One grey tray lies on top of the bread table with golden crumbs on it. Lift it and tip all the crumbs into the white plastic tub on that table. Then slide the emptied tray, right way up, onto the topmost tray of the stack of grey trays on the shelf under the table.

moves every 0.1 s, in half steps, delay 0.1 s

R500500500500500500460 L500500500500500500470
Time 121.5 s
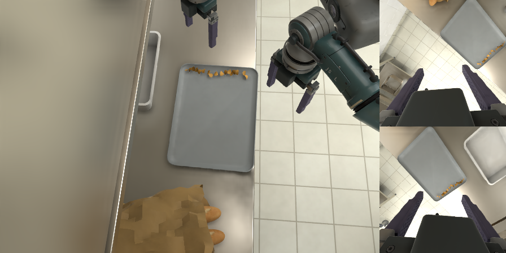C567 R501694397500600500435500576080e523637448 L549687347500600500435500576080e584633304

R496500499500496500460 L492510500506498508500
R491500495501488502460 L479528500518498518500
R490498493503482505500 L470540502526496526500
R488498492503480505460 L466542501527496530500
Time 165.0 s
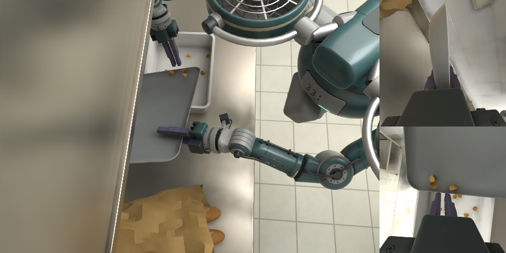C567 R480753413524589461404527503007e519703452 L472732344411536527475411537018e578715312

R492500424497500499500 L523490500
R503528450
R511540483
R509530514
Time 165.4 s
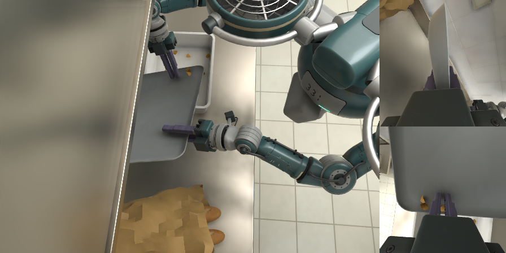C567 R479754401525588459404528503007e516710445 L475730345411537526474411538018e580717309

R504512528 L498494501503500503500
R502502529
R499496526
R498492524
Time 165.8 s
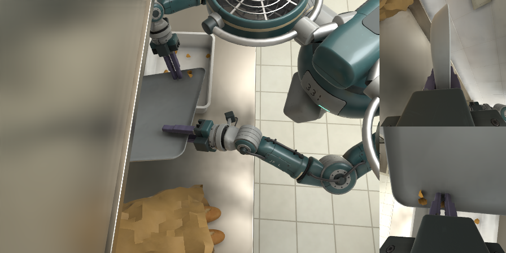C567 R481758405525588459404528504007e518709449 L475730345411537526474411538018e580717309

R498494524
R499498522
R502502523
R504504522
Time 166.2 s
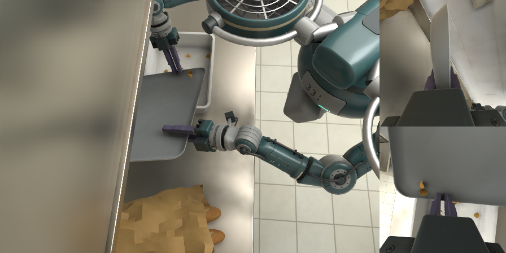C567 R480757409524588459404528504007e519707451 L475731345411537526474411539018e580717309

R500496517
R493478511
R492470488 L489500500503500503500
R495470462503500503500 L476506498506498504500
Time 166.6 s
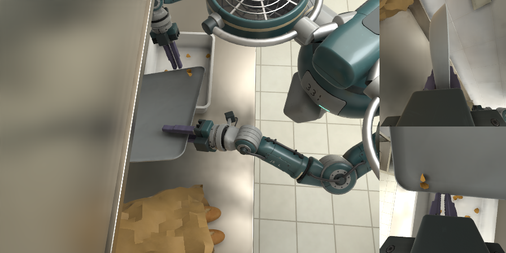C567 R480756413524588459404528503007e519705452 L475730344411537526474411538018e580717309

R496474440504498505500 L465512498506498504500
R495476434506498504500 L464514500506500506500
R501496444 L472508499
R507526461501500502500 L487504498503498503500
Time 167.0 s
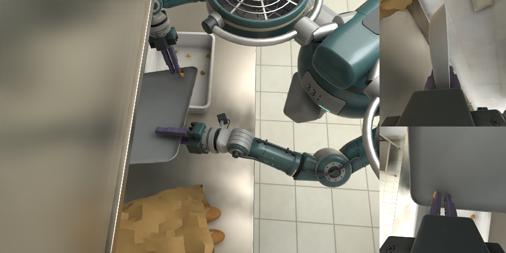C567 R479750403523590462403526503007e516708447 L469733344410534527476410536018e577715314

R511542494
R510536528
R505520545
R502506535
